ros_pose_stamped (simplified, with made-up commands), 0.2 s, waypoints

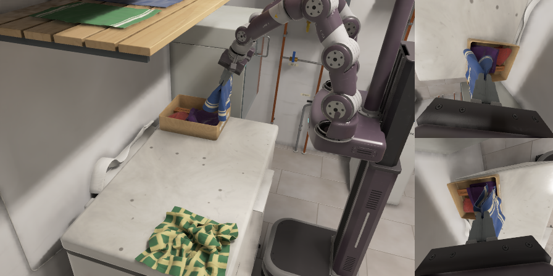R 504 -70 260, 37 12 -92, -93 -2 -37, 4. L 502 57 261, 37 -12 -92, 93 0 38, 3. Base. Camera 146 1277 812, 27 -79 -54, -94 -34 2
right_pose: {position: {x: 0.5036, y: -0.0696, z: 0.2600}, orientation: {x: -0.708, y: 0.678, z: -0.092, w: 0.174}}
right_gripper: {position: 0.0039}
left_pose: {position: {x: 0.5015, y: 0.0568, z: 0.2612}, orientation: {x: 0.700, y: 0.686, z: 0.092, w: 0.179}}
left_gripper: {position: 0.0035}
base: {forward: 0.0000, left: 0.0000, turn_left: 0.000}

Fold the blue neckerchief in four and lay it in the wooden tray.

right_pose: {position: {x: 0.5346, y: -0.0701, z: 0.2592}, orientation: {x: -0.705, y: 0.671, z: -0.119, w: 0.197}}
right_gripper: {position: 0.0014}
left_pose: {position: {x: 0.5334, y: 0.0569, z: 0.2602}, orientation: {x: 0.693, y: 0.682, z: 0.116, w: 0.203}}
left_gripper: {position: 0.0053}
